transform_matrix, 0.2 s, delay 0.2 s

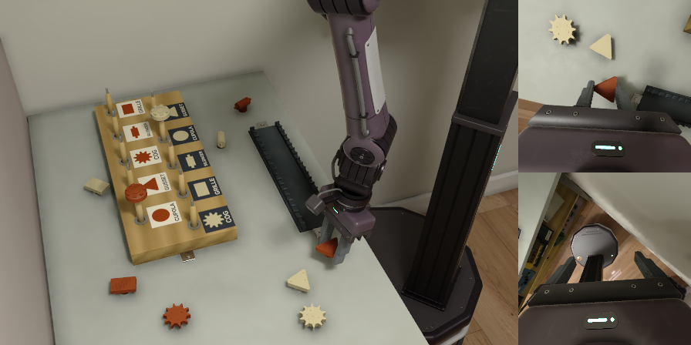R 277 -131 989, 0 0 -100, 0 -100 0, 110. L 38 509 857, 11 18 -98, 85 -52 0, 37. Base. Camera -206 1250 1788, 34 -64 -69, -88 -48 0
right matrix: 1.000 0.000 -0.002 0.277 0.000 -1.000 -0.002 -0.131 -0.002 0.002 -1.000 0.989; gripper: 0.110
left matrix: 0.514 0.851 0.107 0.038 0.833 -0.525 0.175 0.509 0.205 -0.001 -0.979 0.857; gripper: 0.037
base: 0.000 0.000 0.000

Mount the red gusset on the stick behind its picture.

right matrix: 1.000 0.000 -0.003 0.277 0.000 -1.000 -0.001 -0.131 -0.003 0.001 -1.000 0.989
left matrix: 0.747 0.647 0.154 0.114 0.633 -0.762 0.132 0.515 0.202 -0.001 -0.979 0.883; gripper: 0.028
